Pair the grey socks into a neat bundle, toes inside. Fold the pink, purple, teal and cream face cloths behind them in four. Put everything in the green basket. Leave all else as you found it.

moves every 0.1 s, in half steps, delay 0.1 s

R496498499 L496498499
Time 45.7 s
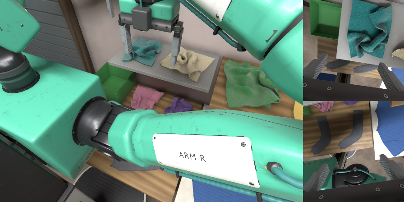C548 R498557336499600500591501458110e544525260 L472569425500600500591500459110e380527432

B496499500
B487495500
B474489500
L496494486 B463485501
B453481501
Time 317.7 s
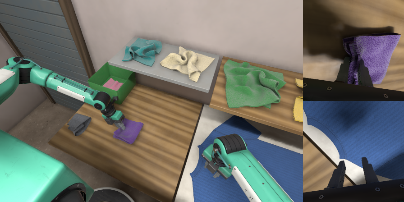C548 R557670306500600500561500421036e571591217 L456699373535592484584461461017e352611396

hold
L495504498501500502500
hold
L499498498500500500500
L499496498
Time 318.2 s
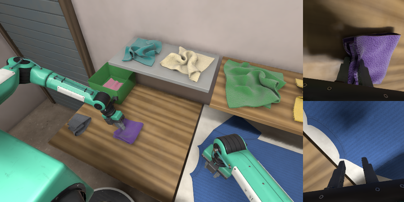C548 R557670306500600500561500421036e571591217 L456699373535592484584462462017e353611396

L498488496
L502472495
L503458497
L504450498499500498500
L502446499
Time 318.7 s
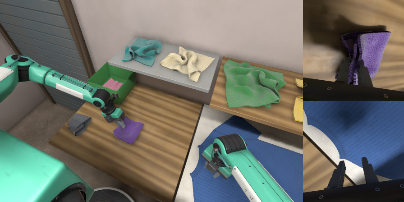C548 R557670306500600500561500421036e571591216 L457692373535592484584462462017e352608397

L499444498499500498500e494468505
L495440502499502498500e489464505
L485440507e481468502
L476438511499500498500e469470499
L468436517e459466497
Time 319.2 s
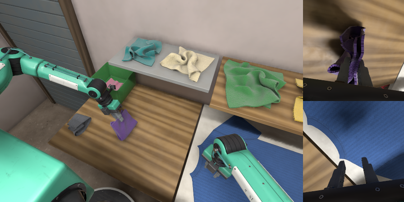C548 R557670306500600500561500421036e571592216 L456676374536592484583460462017e349600398

L459440521e451470494
L452438526497500499500e445468490
L451440527
L451444529
L450448531
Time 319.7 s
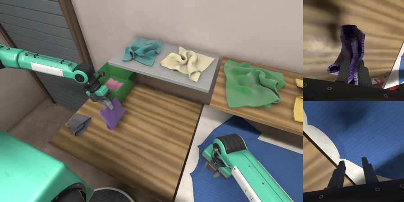C548 R557670306500600500561500421036e571592216 L445659381538591483583459462017e334591396

L450450536
L447450542
L444452550500500500500e448480477
L442452557e450480477
L444454561e462486480
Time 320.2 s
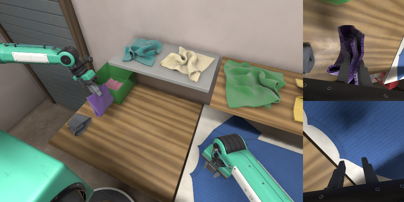C548 R557670306500600500561500421036e571591216 L430645393538591483583458462017e319585390

L449458563e468492484
Re502500505 L457462566e480492489
L469470562502500499500e494494496
L484478556e505494502
L495480557
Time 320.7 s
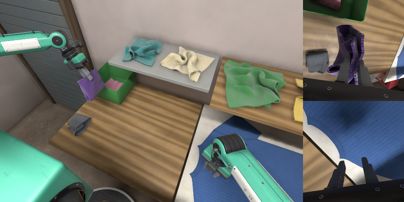C548 R557670306500600500561500421036e571591217 L419636410538591483583458462017e311583386

L507484563
L515484568
L520490572
L521492572
L523494566e557496525
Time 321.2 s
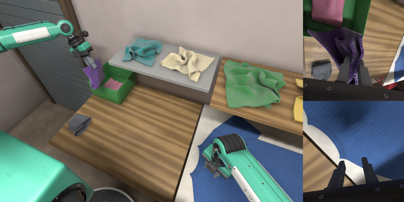C548 R557670306500600500561500421036e571592216 L422632429538591482583458462017e320582390

L527498560e556498521
L529504555501500497500e561504523
L530512552498500496500
L532516551498500496500
L531524543500500496500
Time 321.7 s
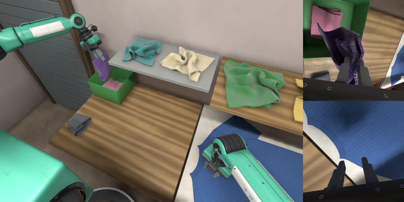C548 R557670306500600500561500421036e571591217 L431634445539590481582456463017e335583396

L528524533500498496500
L521526521500498496500
L516528510500500496500
L510532502500500496500
L508534499498500496500e513520501
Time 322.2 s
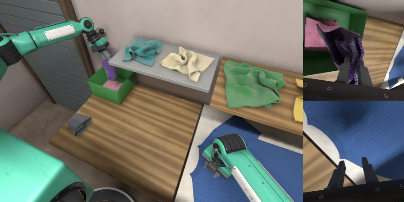C548 R557670306500600500561500421036e571591216 L437642452543588480580453463017e346588398

L507538497498500495500e514520502
L507540497498500495500
L505542496498498496500
L505542496498500496500
L503532497500500496500
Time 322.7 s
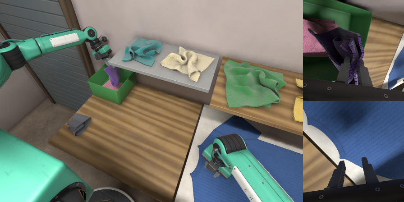C548 R557670306500600500561500421036e571591216 L440653452546586479578449465017e348594398

L501520497
L499508498
hold
L497500497
hold
hold
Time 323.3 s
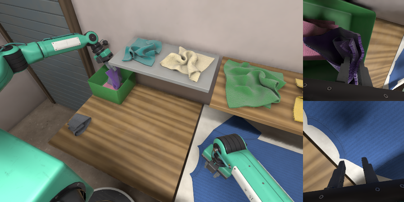C548 R557670306500600500561500421036e571591216 L440657452548585479578448464016e348598398

hold
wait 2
L496494500
L494488501
L490478502499500503500
L486470504
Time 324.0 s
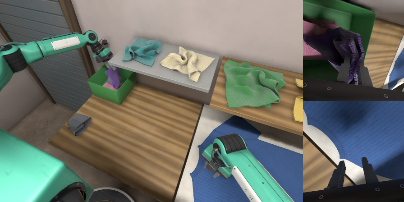C548 R557670306500600500561500421036e571591216 L440656452547585479578448465016e348597398

L485464505502500504500
L482460504e496474502
L484458503502500504500
L485456505502500504500
L486456504502502504500
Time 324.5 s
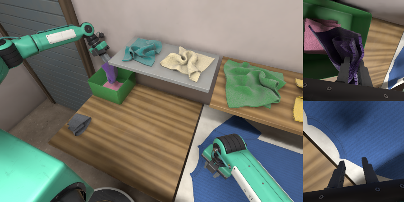C548 R557670306500600500561500421036e571591216 L436646454544587480580451464017e346591398

L488458503502500504500
L490458498502500504500
L489458496
L488458492501500502500
L487458491502500504500e497474499
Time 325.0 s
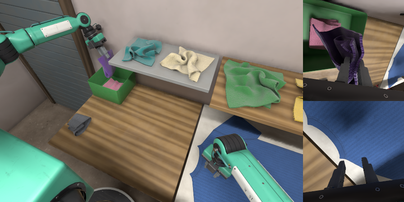C548 R557670306500600500561500421036e571591216 L433635454542589481581454463017e345586398

L487458486e492472497
L485458482
L485458481501500502500
L485460481502500504500
L487464482
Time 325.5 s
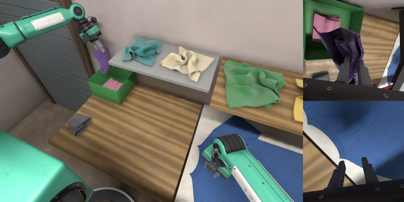C548 R557670306500600500561500421036e571591216 L430624450540590482582456463017e340580397

L489470481499500503500
L492478486
L494486492
L496492495
hold
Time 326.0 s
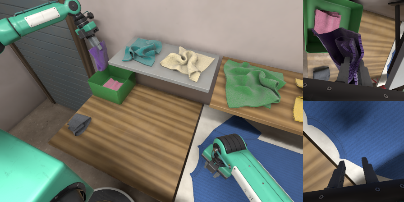C548 R557670306500600500561500421036e571591216 L428618447538590482583457463017e337577396

hold
hold
hold
hold
hold
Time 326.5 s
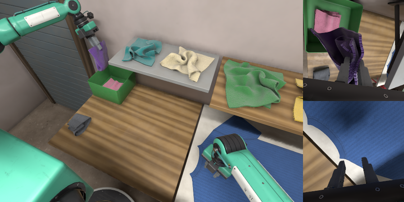C548 R557670306500600500561500421036e571591216 L428617447539590482583457463017e337576396

hold
hold
hold
hold
hold
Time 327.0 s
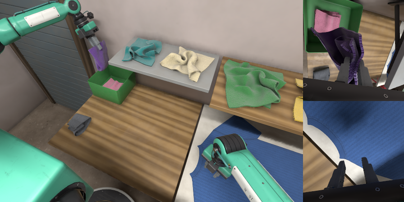C548 R557670306500600500561500421036e571591216 L428617447539590482583457463017e337576396

hold
hold
hold
hold
hold
hold
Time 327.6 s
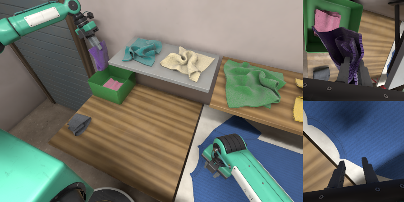C548 R557670306500600500561500421036e571591216 L428617447539590482583457463017e337576396

L493500490503500501500
L487500477
L480502461502500504500
L475504445503500507500e463488486
L473508431504500509500
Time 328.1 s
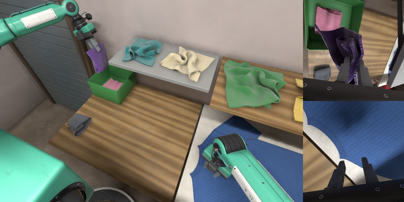C548 R557670306500600500561500421036e571591216 L426618442537591483583459462017e332576394

L473510420504500509500
L475516421504502509500
L479518424505502511500
L483520429503500512500
L487520433502500510500e485492491
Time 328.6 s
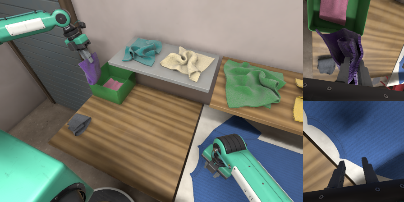C548 R557670306500600500561500421036e571591216 L420622422529595488586469460017e320575389

L493522437504500509500
L500524441505500511500
L509530439506500513500
L519536436506500513500
L528540435505500511500
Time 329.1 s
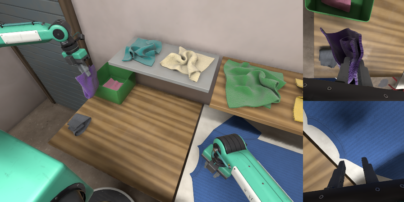C548 R557670306500600500561500421036e571592216 L420629405519598492589480459017e319574389

L532542435503500512500
L537544437505500511500
L539546441505500511500e572498524
L537548446505500511500
L537546450505500511500
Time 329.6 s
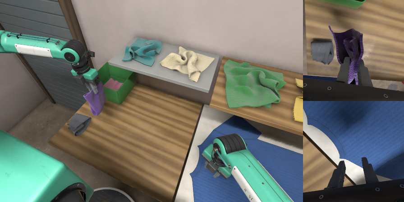C548 R557670306500600500561500421036e571591216 L430641388507600497591492459017e333574394

L533546456505500511500
L528546465506500513500
L522550470506500513500
L521552473506500513500e571514507
L520552476507500515500
